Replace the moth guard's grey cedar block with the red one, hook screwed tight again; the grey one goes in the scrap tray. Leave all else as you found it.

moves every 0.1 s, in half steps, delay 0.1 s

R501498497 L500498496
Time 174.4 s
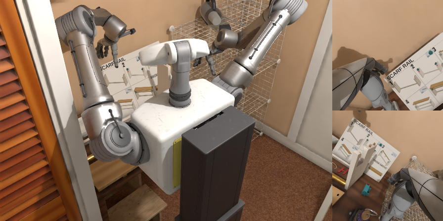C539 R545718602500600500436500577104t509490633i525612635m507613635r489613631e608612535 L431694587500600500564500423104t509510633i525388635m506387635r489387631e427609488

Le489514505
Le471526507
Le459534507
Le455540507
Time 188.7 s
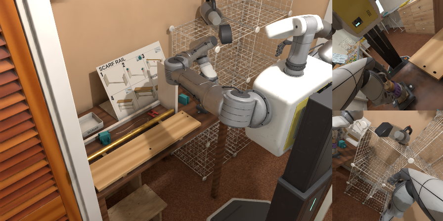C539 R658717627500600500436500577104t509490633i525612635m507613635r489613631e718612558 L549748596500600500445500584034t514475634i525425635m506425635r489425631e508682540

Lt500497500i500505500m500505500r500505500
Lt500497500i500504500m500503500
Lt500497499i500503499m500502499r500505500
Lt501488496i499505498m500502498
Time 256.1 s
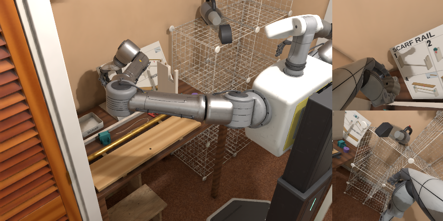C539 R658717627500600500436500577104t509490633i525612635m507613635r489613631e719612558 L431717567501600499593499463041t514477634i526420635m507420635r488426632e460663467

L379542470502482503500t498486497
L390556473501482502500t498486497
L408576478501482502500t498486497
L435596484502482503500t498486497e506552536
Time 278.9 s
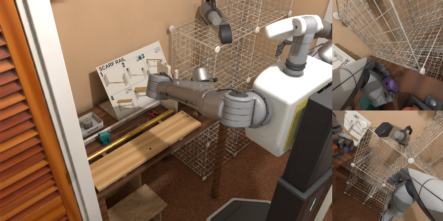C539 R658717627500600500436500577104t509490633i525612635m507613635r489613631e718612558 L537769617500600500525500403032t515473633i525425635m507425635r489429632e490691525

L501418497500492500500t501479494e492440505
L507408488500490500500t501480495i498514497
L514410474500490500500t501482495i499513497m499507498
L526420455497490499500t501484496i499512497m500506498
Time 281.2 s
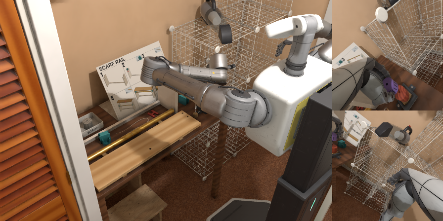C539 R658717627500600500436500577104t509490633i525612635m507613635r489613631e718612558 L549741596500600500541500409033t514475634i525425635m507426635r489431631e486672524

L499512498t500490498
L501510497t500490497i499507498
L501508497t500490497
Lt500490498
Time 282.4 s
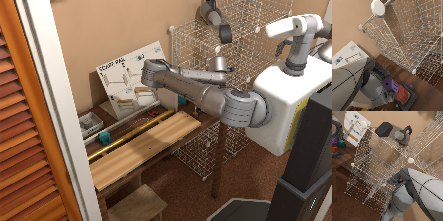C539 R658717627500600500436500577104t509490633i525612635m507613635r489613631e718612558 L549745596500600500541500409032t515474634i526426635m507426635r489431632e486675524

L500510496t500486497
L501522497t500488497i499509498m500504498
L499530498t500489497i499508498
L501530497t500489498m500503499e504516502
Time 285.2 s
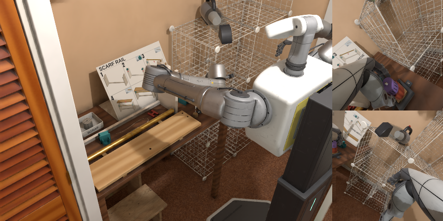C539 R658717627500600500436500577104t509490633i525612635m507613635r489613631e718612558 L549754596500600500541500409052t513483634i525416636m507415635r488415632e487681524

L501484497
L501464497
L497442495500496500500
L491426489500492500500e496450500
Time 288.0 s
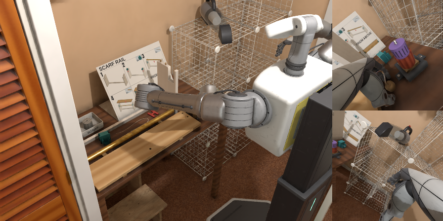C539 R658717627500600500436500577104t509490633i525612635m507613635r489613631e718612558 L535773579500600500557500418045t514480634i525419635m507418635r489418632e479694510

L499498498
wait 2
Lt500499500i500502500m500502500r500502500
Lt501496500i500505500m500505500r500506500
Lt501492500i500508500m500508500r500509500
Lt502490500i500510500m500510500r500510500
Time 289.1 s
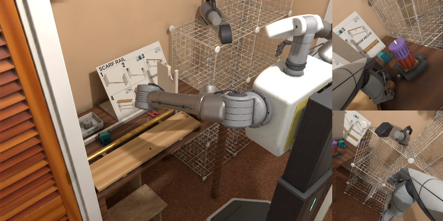C539 R658717627500600500436500577104t509490633i525612635m507613635r489613631e718612558 L534773579500600500557500418024t515469634i525429636m507429635r489430632e479694510

Lt502481494i499511496m500504498
Lt502478492i498512496m500504498
L501494497t501482494
L501470497t501483495i498514496m500505499r500502500
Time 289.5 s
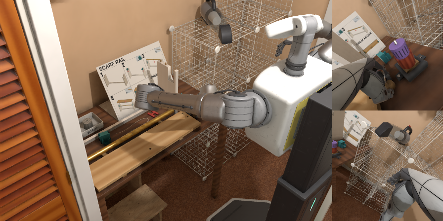C539 R658717627500600500436500577104t509490633i525612635m507613635r489613631e718612558 L534773579500600500557500418018t516466633i525430635m507432634r489434632e479694510

L499440498t501484495
L502414499t501485495i499514496m500504499e492440510
L508398505t501486496i499511497e496428517
L525398524t500488497i499510497m500503499e512432533
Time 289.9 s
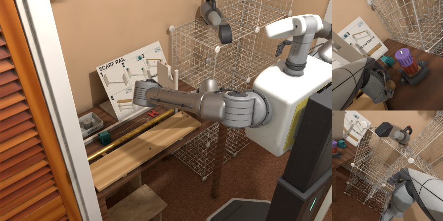C539 R658717627500600500436500577104t509490633i525612635m507613635r489613631e718612558 L534762580500600501557501418018t516466633i525430635m507433635r489436632e477687510

L541410542t500489497i499509497m500502499e531442552
L556428559t500490497e546454565
L560444564t500491497i499508498
L547476548t500491497
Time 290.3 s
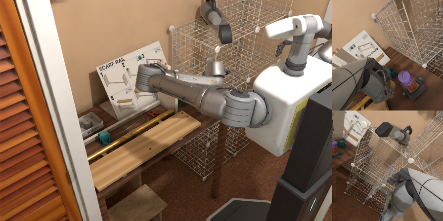C539 R658717627500600500436500577104t509490633i525612635m507613635r489613631e718612558 L542744588500600500557500418019t516466634i525431635m507432635r489436632e482675520

L529500527t500490497
L511508510t500489497i498509497
Lt500488497
Lt501488497i498510497m500503499r500501500
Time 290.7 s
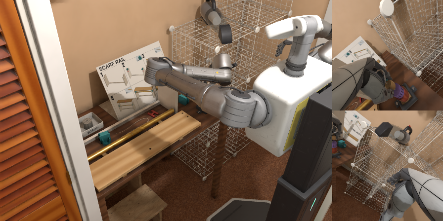C539 R658717627500600500436500577104t509490633i525612635m507613635r489613631e718612558 L549742596500600500557500418019t516467633i525431635m507432635r489436632e489674527

Lt501487496
Lt501487496
Lt501487496
Lt500488497
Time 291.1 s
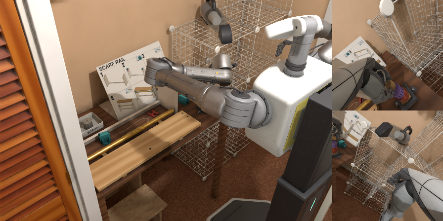C539 R658717627500600500436500577104t509490633i525612635m507613635r489613631e718612558 L549742596500600500557500418019t516467633i525431635m507433635r489437632e489675527

Lt500488497
Lt500488497
Lt500488497
L502498499t500489497i499509498e502520499
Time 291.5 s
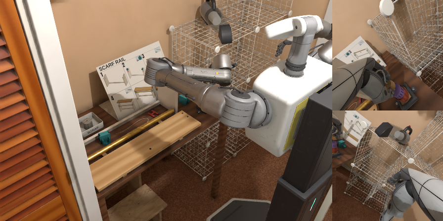C539 R658717627500600500436500577104t509490633i525612635m507613635r489613631e718612558 L549742596500600500557500418019t516467634i525431635m507433635r489437632e489675527

Lt500490497m500502499e499554491
Lt500490498e500580486
Lt500491498i499508498e506592484
Lt500491498e514594484
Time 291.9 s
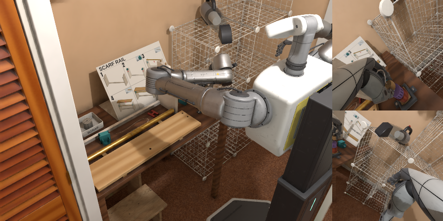C539 R658717627500600500436500577104t509490633i525612635m507613635r489613631e718612558 L549742596500600500557500418019t516467634i525431636m507433634r489437632e489684525

Lt500492498i499507498m500501500e519588485
Lt500493498i500506498
Lt500494498
Lt500494499m500501500
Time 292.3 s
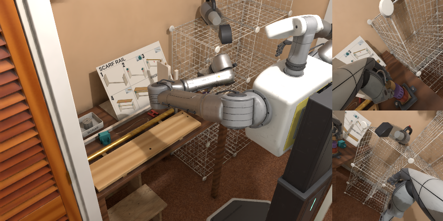C539 R658717627500600500436500577104t509490633i525612635m507613635r489613631e718612558 L549742596500600500557500418020t516468634i525431636m507433635r489437632e491700522

L498498497t500494499i499505499
Lt500492498i499506499
L500500496t500492498
L500506496t500492498i499507498m500502499r500501500
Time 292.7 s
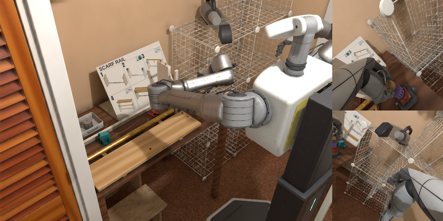C539 R658717627500600500436500577104t509490633i525612635m507613635r489613631e718612558 L549742596500600500557500418020t516468634i525431636m507433635r489437632e491700522

L500512496t500494498
L498512497t500495499i499506498
L500510496t500495499i499505499m500501500
L500510496t500493499
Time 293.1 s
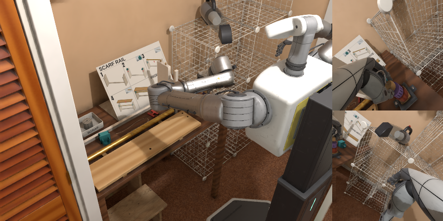C539 R658717627500600500436500577104t509490633i525612635m507613635r489613631e718612558 L549745596500600500557500418020t515469634i525432636m507433635r489438632e491701521

L501508497t501492498i499505499
L499508498t500493499
L499506498t500495499
Lt500496500i499504499
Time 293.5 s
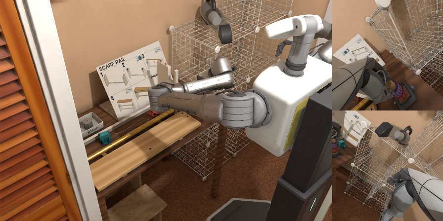C539 R658717627500600500436500577104t509490633i525612635m507613635r489613631e718612558 L549747595500600500557500418020t515468634i525431636m507433635r489438632e491703521

L501502497t500497499
Lm499500500
Lt500498499i500503499
hold
Lt501495499m501500500
Lt501493499i499504499m501501500
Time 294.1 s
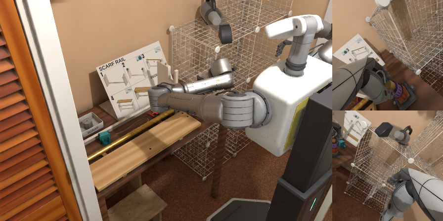C539 R658717627500600500436500577104t509490633i525612635m507613635r489613631e718612558 L549747596500600500557500418021t515469634i525432636m506433635r489438632e492703521

Lt501492499i499505499
L500500496500502500500
L498500497500516500500t501494499
L499500498500538500500t501496499i500505499
L499500498500570500500t501497499i500504499
L496500498500598500500t501497499m499500500
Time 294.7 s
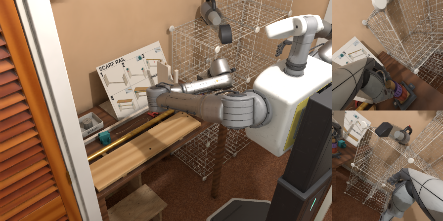C539 R658717627500600500436500577104t509490633i525612635m507613635r489613631e718612558 L549747595500600500550500413020t515468635i525431636m507433635r489438632e489702519

L495500496500612500500t501498499i499503499e440440450
L497500495499614498500
L498498497500606496500m501500500
L497498499500598496500t501494499i500506498m501501499e489384512
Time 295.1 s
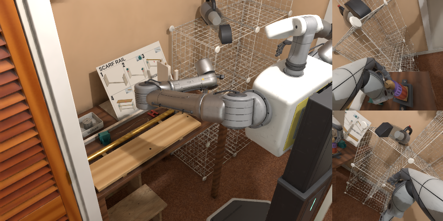C539 R658717627500600500436500577104t509490633i525612635m507613635r489613631e718612558 L549748595498600499472499404021t515468634i525430636m506433635r489438632e478690510

L496498500501590497500t501491498i500507498m500502499
L494496502502582499500t501490498i499508498e521428536
L498494501500578500500e525510532
Re499502506 L500496500499588498500e531562534
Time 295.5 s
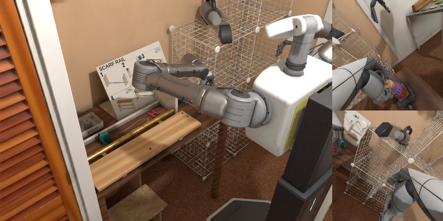C539 R658717627500600500436500577104t509490633i525612635m507613635r489613631e718612558 L548748596499600500419499441019t516468634i525431636m506433635r489438632e478670515

L501498497498604497500t501493498
L503496498499614498500t501494499i499507499m500501500
L503496501498616501500t501495499
L504498500498614501500i499506498e600506586
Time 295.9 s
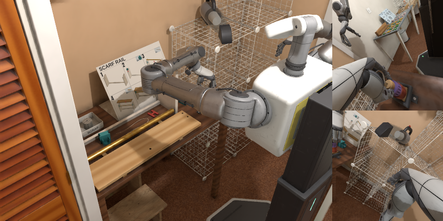C539 R658717627500600500436500577104t509490633i525612635m507613635r489613631e718612558 L548747596500600501400500508020t516468634i525430636m506433635r489438632e487681524

L503498498497610502500t501496499m501500500e604488581
L501496497497578502500t501497499i500505498m500499500
L501496497498534501500i500504499
Lt501496499
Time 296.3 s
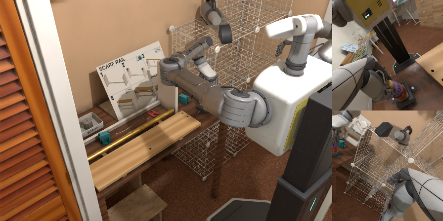C539 R658718627500600500436500577104t509490633i525612635m507613635r489613631e718612558 L549747596501600500431500572021t515469634i525431636m507433635r489438632e504681538

Lt501493499i499505499m500501500e510492508
Lt502492498i499507498m500502499
hold
Lt501494499m500501500
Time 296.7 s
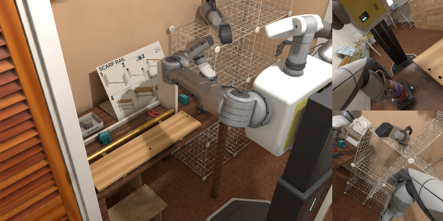C539 R658717627500600500436500577104t509490633i525612635m507613635r489613631e718612558 L549747596500600500433500574020t516468634i525431636m506433635r489438632e505679539

Li499506499
hold
Lt501496499i500504499
L500498496501498502500t500499500i500501500
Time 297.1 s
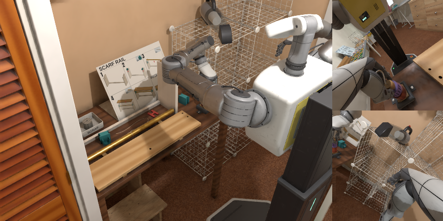C539 R658717627500600500436500577104t509490633i525612635m507613635r489613631e718612558 L549747596500600500433500574020t515468634i525431636m506433635r489438632e505679539

L500498496501496502500t500501500i500500499m500499500r500499500
L500498496500494500500i500499500
L500498496500476500500t500501500i500499500m500498500r500498500
L500498496500436500500t500501500i500499500r500498500
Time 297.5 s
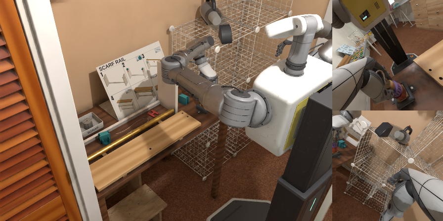C539 R658717627500600500436500577104t509490633i525612635m507613635r489613631e718612558 L549747596500600500431500573022t515470635i525430636m506432635r489437632e505679539

L497496495502404499500t499504500i500496500m500496500r500496500e420498442
L496496493502390499500t499507499i500493499m500491499r500490500
L497496495502388499500t499505499m500491499r500488500e417474425
L498498497503388498500i500497500m500494500r500490500
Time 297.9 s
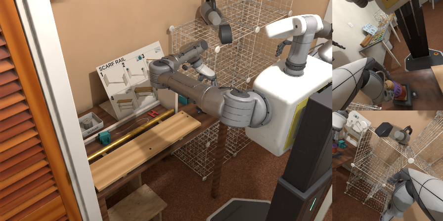C539 R658717627500600500436500577104t509490633i525612635m507613635r489613631e718612558 L549747596498600500402498522031t515473634i525425636m506427635r489432632e491678528

L501496497503394498500m500499500e452430450
L502494496503408498500
L503496493502422496500e476480470
Re498506504 L504500491502426496500m500501501e469570458
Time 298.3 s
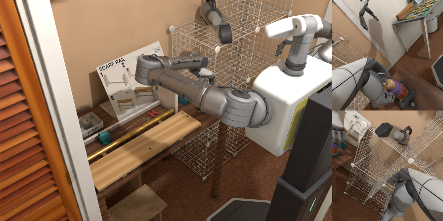C539 R658717627500600500436500577104t509490633i525612635m507613635r489613631e718612558 L548747596498600499414497449038t514476634i525422636m506422635r489422632e481665518

L502500492503414498500e474620455
L500498496504398500500
L502498499504390500500
L504496502506388501500
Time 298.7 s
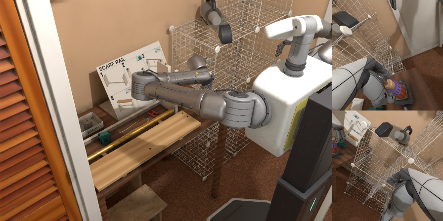C539 R657717627500600500436500577104t509490633i525612635m507613635r489613631e718612558 L549747595500600498460498408038t514476634i525422636m506423636r489422632e476683510

L506496501504388502500
L503498498501398502500e563546555
L501498497501438502500
L501498497502478503500
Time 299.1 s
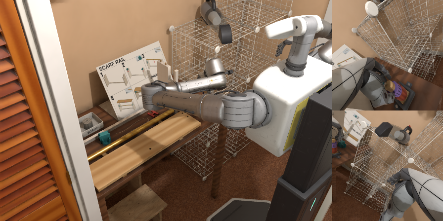C539 R658717627500600500436500577104t509490633i525612635m507613635r489613631e718612558 L549747596501600500537499407038t514476634i525422636m506423636r489422632e486698518

hold
L498498497
hold
Lt500501501i500502500m500501500r500501500
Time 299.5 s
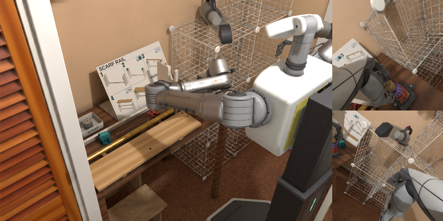C539 R658717627500600500436500577104t509490633i525612635m507613635r489613631e718612558 L549747596500600501546500411038t514476634i525422636m506423636r489422632e488699519

Lt500497501i500505500m500505500r500504500
Lt501494501i500506500m500506500r500506500
Lt501494500i500507500m500506500r500506500
Lt501494500i500505500m500505500r500506500
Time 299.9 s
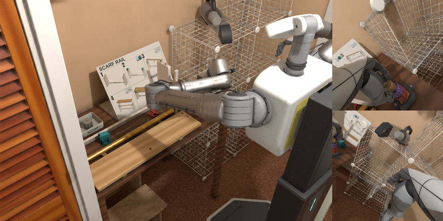C539 R658717627500600500436500577104t509490633i525612635m507613635r489613631e718612558 L549747596500600500546501411031t515474635i525427636m506427636r489425632e488699520

Lt500496499i499503499m500502499
Lt501489497i499506498m500503498r500506500
Lt501490497
Lt500494499i500505499m500501500
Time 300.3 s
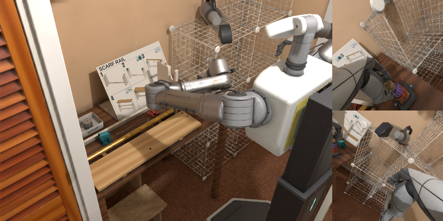C539 R658717627500600500436500577104t509490633i525612635m507613635r489613631e718612558 L549747596500600500546500411022t515469634i525430636m506431635r489432632e488699520

L501498497500528500500t500493498i499506498m500502500
L501498497500572500500t500490497i499507498
L498498497500602500500t500489497i499507498m500502499e440446450
L497498495499612498500t500488497i499508498m500503499
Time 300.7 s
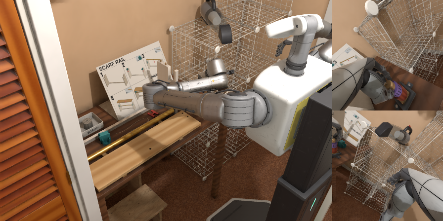C539 R658717627500600500436500577104t509490633i525612635m507613635r489613631e718612558 L549747596499600500524500403021t515468634i525431635m506432635r489435632e484696516

L497498495499612498500t500487497
L498498497498608497500t500486496i499509497
L498498497500598496500t500488496e506370527
Re499498506 L496496500501584497500t500489497e521394536
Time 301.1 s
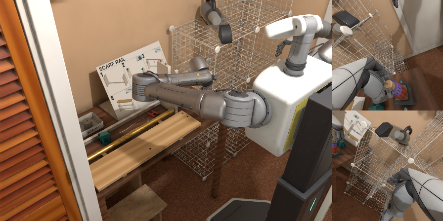C539 R658717627500600500436500577104t509490633i525612635m507613635r489613631e719612558 L549747595498600499446498416020t516467634i525431635m506431635r489435632e477679512

L494496502502574499500t500490497i498508498e522474531
L499498498499578498500t500488497i498509498e521550525
L500498496497594499500t500488497
L501498497497610499500t500488496m500504498
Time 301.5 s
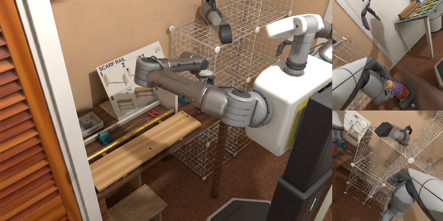C539 R658717627500600500436500577104t509490633i525612635m507613635r489613631e718612558 L549747596498600501409499459020t516467634i525431635m506431635r489435632e480671517

L503498498497616499500t500489497i499509497
L503498498497614499500t499490497i499508498m501503499
L503498498498614501500t499489497e599500581
L502498496498596501500t499489497
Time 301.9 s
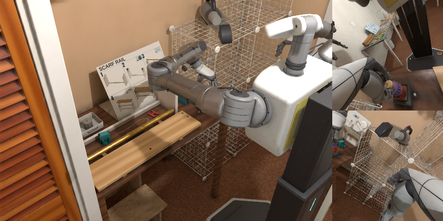C539 R658717627500600500436500577104t509490633i525612635m507613635r489613631e718612558 L549747596500600501407500538020t516467634i525431635m506432635r489435632e493680530

L501496497497554502500t499489497e559488541
Lt499489497
L498498497499504503500t499492498i499507498
L500498496t499494499i499505499m500502499
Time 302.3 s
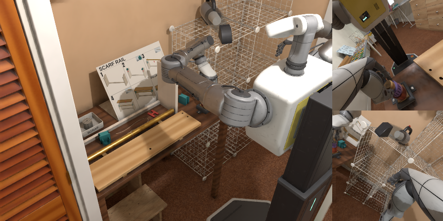C539 R658717627500600500436500577104t509490633i525612635m507613635r489613631e718611558 L549747596500600500432500574020t516467634i525431636m507431635r489435632e505678539

Lt499495499i499504499
L501498497500498500500t500497500i499502500m500501500
L501498497500496500500t500499500i500499500m500499500
L500498496500494500500t500500499r500499500
